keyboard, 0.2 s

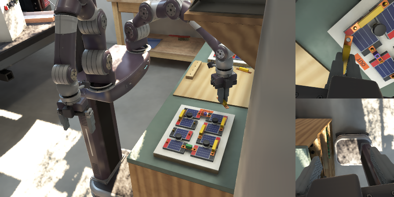R -295 624 771, 0 100 1, -97 0 24, 94. L 279 679 979, 3 100 -3, -97 2 -26, 11. Base. Camera 782, -4 56 83, 100 7 0

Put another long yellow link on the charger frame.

L> a43 f1 s31 e11 x11
